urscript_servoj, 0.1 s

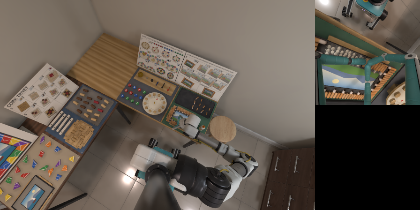R joints 35 42 -84 125 39 -71 -4, 343 -23 -8, 2 28 -96, 8 96 28, 3, tips 0 -10 167, 5 4 168, -6 4 168. Torso joints 485. Camera 27 14 1178, 33 15 -93, 39 -92 0
servoj([0.6030, 0.7358, -1.4620, 2.1766, 0.6870, -1.2398, -0.0627])
rq_move(251)
set_thumb([0.000, -0.010, 0.167])
set_index([0.005, 0.004, 0.168])
set_middle([-0.006, 0.004, 0.168])
set_torso([0.485])

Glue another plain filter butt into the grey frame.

rq_move(255)
set_thumb([0.000, -0.010, 0.166])
set_index([0.006, 0.003, 0.166])
set_middle([-0.006, 0.004, 0.166])
